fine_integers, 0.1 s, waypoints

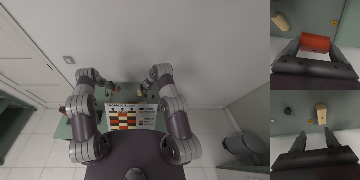R 581 -91 171, 40 5 -92, -10 99 1, 57. L 591 200 168, 38 -28 -88, 30 94 -17, 86. Base. Head 0 54. Camera 19 1 947, 58 0 -81, 0 -100 0
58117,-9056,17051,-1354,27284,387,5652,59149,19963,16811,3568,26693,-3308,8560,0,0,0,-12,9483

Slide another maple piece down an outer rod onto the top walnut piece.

59228,-6049,10884,-1447,27649,304,5652,55880,26736,20069,3093,26832,-3292,7553,-20,-53,6,158,9504
